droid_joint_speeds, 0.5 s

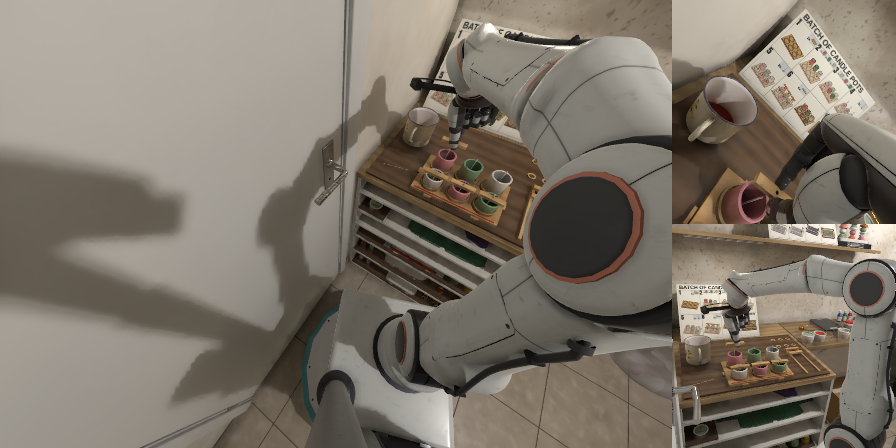R joints -3 0 107 -50 53 27, 627 -65 136, -3 -21 -98, 92 -38 5, 2, tips 22 49 176, 23 82 178, 9 63 92, -14 59 82, -31 59 74. Torso joints 377. Camera 7 171 578, 50 11 -86, 21 -98 0

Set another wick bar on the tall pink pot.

[-0.01, 0.04, 0.03, -0.03, -0.01, 0.07, 1.00, 0.000, 0.000, 0.000, 0.000, 0.000, 0.000, 0.000, 0.000, 0.000, 0.000, 0.000, 0.000, 0.000, 0.000, 0.000, 0.000]
